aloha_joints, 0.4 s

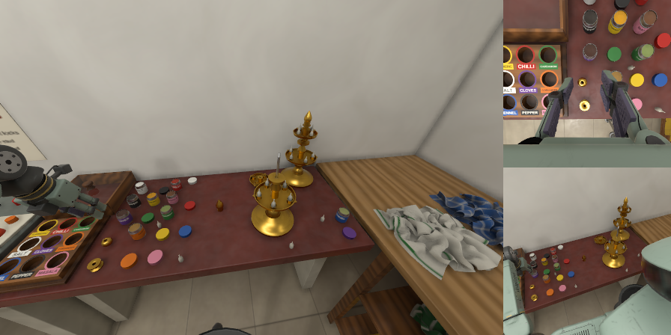R joints -82 94 71 90 84 89 4, 733 309 162, 33 -9 -94, -23 -97 1, 47. Torso joints 600. Base. Camera 238 -32 566, 76 -29 -58, -36 -93 0
[-1.427, 1.637, 1.239, 1.563, 1.465, 1.551, 0.066, 0.40, 0.600, 0.000, 0.000, 0.000]

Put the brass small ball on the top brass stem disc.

[-1.428, 1.611, 1.278, 1.543, 1.509, 1.516, 0.073, 0.40, 0.600, 0.000, 0.000, 0.000]
